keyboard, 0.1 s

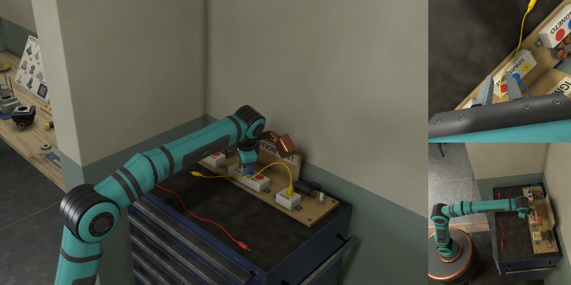R 108 884 1337, -3 96 29, -27 -28 92, 26. Camera 991, 1 50 86, 100 -1 0

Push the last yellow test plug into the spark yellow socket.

> a11 f1 w11 k1 e3 j3
